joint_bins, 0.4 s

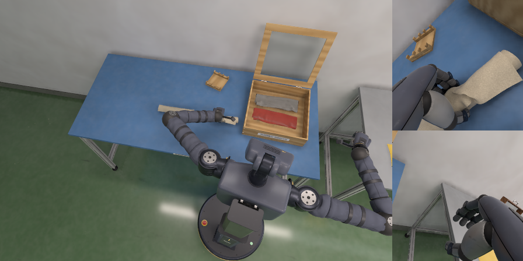R joints 97 89 -98 117 44 -50 59, 543 -448 1082, 33 -8 -94, 91 -21 34, 38, tips 15 20 124, 21 74 125, 3 73 125, -13 74 122, -28 76 109. L joints 83 64 -113 109 34 -51 82, 530 317 869, 0 1 -100, -99 -16 0, 30, tips 17 -23 124, 21 -69 126, 3 -67 125, -13 -65 122, -28 -64 109. Torso joints 734. Base. Camera -318 87 2341, 42 21 -88, 39 -92 -4

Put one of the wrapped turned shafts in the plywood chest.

128 128 128 128 128 128 128 103 128 128 128 128 128 128 128 128 128 128 128 128 128 128 128 132 130 130 131 133 125 124 41 128 128 128 128 128 128 128 128 128 128 128 128 128 128 128 128 128 128 128
